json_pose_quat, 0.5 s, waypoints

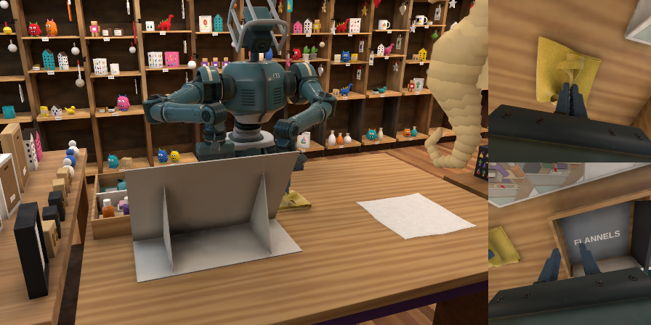R 535 -303 110, -1 1 -100, -1 -100 -1, 35. L 541 -76 43, 2 -1 -100, -1 -100 1, 4. Base. Camera 1633 -565 560, -90 29 -33, 31 95 -1
{"right": {"position": [0.535, -0.303, 0.110], "rotation": [0.004, -1.000, 0.004, 0.005], "gripper": 0.035}, "left": {"position": [0.541, -0.076, 0.043], "rotation": [0.006, 1.000, -0.005, 0.010], "gripper": 0.004}, "base": [0.000, 0.000, 0.000]}

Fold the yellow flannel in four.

{"left": {"position": [0.541, -0.082, 0.025], "rotation": [0.006, 1.000, -0.005, 0.011], "gripper": 0.000}}
